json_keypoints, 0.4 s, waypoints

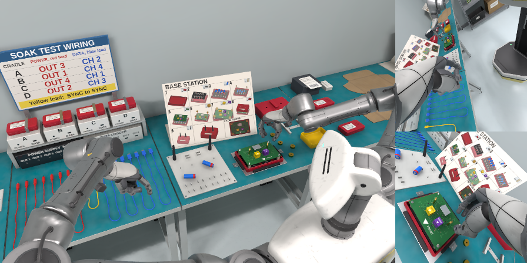R 588 -346 103, -2 0 -100, 97 26 -2, 30, tips 15 27 134, 26 74 135, 7 74 135, -11 44 71. L 512 321 231, 0 14 -99, -6 99 14, 0, tips 27 -85 102, 31 -119 131, 6 -44 70, -11 -41 63. Base. Camera -113 455 998, 65 -40 -65, -54 -84 -1
{"right": {"points": [590.5, -345.6, 223.4, 564.1, -352.6, 103.9, 612.8, -339.7, 103.0], "thumb": [14.7, 27.1, 134.0], "index": [26.1, 73.5, 135.2], "middle": [7.2, 73.8, 135.3], "ring": [-10.9, 43.5, 71.0]}, "left": {"points": [511.7, 303.3, 350.2, 511.2, 330.6, 232.9, 512.5, 310.9, 230.0], "thumb": [27.2, -85.3, 102.3], "index": [31.2, -118.8, 130.9], "middle": [5.6, -43.6, 70.3], "ring": [-10.6, -41.1, 63.3]}, "base": [0.0, 0.0, 0.000]}

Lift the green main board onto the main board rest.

{"right": {"points": [606.6, -298.4, 198.4, 582.3, -293.9, 78.3, 631.7, -303.4, 78.5], "thumb": [14.5, 26.9, 134.0], "index": [26.2, 74.3, 135.3], "middle": [7.2, 73.8, 135.2], "ring": [-11.2, 43.7, 70.6]}, "left": {"points": [511.9, 303.4, 349.7, 511.3, 330.7, 232.4, 512.6, 311.0, 229.5], "thumb": [27.3, -85.5, 102.6], "index": [31.2, -119.0, 130.9], "middle": [6.3, -43.3, 69.6], "ring": [-10.5, -40.2, 64.1]}}
